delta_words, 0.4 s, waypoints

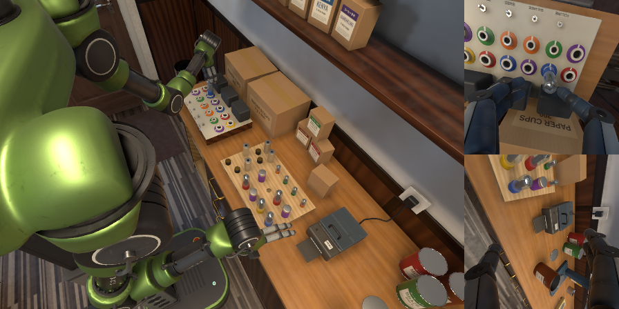R 106 789 241, 64 73 24, 69 -68 26, 126, tips 0 -75 146, 12 74 147, -12 74 147. L -134 810 1078, 4 100 -3, -53 5 85, 51, tips 0 34 145, 12 -34 146, -12 -34 147. Base. Camera 996, -2 81 59, 100 2 0

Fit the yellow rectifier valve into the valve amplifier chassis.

R near 1 tipaway 0i500500500m500500500 L right 51 up 8 near 146 tipaway 8 ccw 26 tipright 10 open 2t500501500i500499500m500499500 B500500500
